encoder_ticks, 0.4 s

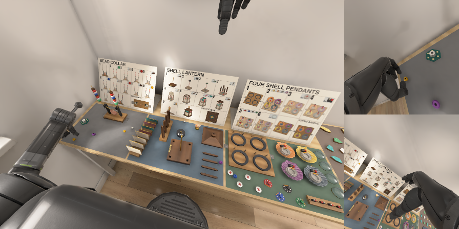R joints 128 14 -78 83 -91 102 -112, 436 0 579, 0 0 -100, 100 0 0, 96, tips 15 -12 123, 21 106 124, 4 106 125, -13 107 122, -28 104 102. L joints -13 49 20 92 14 -88 82, 285 656 46, 1 -1 -100, 7 -100 1, 12, tips 17 -28 106, 17 -66 108, 6 -44 74, -10 -40 66, -22 -39 60. Torso joints 349. Base. Head 15 49. Camera 70 23 657, 63 17 -76, 25 -97 0
3505,2212,1155,2989,1013,3205,776,96,15,-12,123,21,106,124,4,106,125,-13,107,122,-28,104,102,1903,2602,2276,3093,2203,1051,2983,12,17,-28,106,17,-66,108,6,-44,74,-10,-40,66,-22,-39,60,349,0,0,2048,2216,2606

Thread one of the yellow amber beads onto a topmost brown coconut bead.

3504,2213,1155,2989,1014,3205,776,96,15,-12,123,21,106,124,4,106,125,-13,107,122,-28,104,102,1913,2586,2267,3044,2184,1070,3001,11,17,-28,106,17,-66,108,6,-44,74,-10,-40,66,-21,-39,60,349,0,0,2048,2215,2606
